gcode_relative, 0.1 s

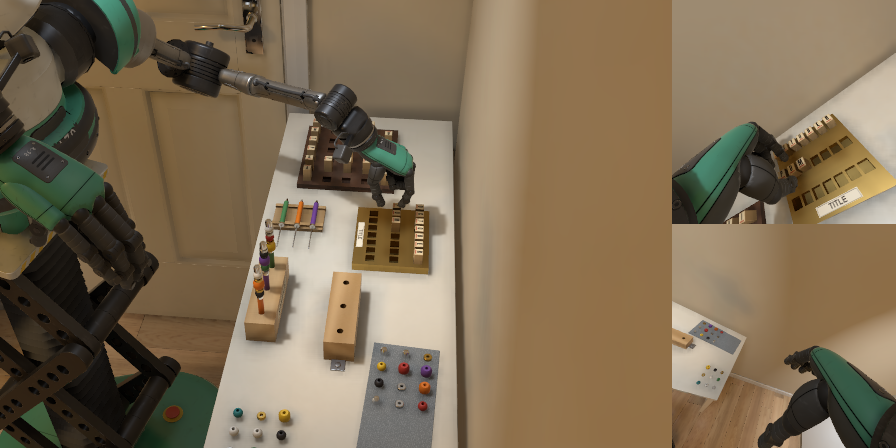R 368 -308 479, -1 0 -100, 100 0 -1, 96, tips 15 -12 123, 21 106 124, 4 106 125, -13 107 122, -28 104 102. L 532 331 76, 0 1 -100, -97 -24 0, 12, tips 15 -28 125, 15 -66 126, 7 -43 72, -10 -40 64, -22 -40 58. Base. Camera 795 -789 1036, -24 71 -66, 95 31 0

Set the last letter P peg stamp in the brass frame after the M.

T2 G91 G1 X-17.7 Y12.7 Z3.1
T2 M100 (ring) 0.0 0.1 1.0
